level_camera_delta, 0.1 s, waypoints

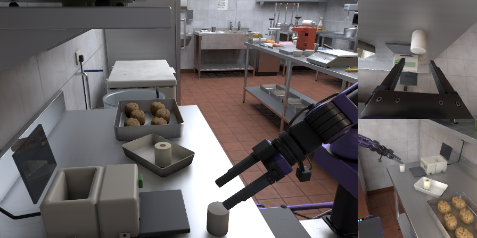R 97 362 513, -79 62 -6, 7 0 -100, 66. Camera 459, 0 36 93, 100 0 0

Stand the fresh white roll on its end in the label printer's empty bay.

R490520498500500500500
